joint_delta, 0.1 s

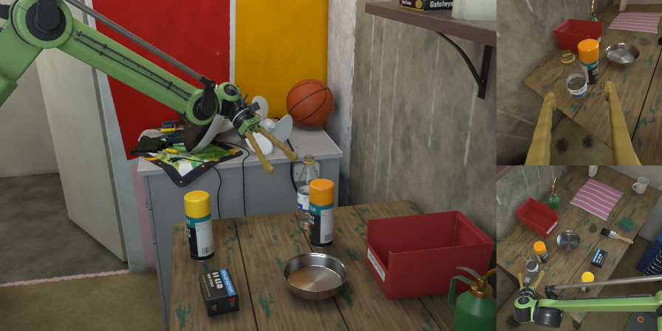R joints -27 48 125 -52 77 -99, 936 234 177, 53 -58 -61, -74 -67 0, 96. Torso joints 249. Camera 700 -1016 711, 10 92 -39, 99 -13 -4

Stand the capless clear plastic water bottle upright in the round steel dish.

R506509502501496496500
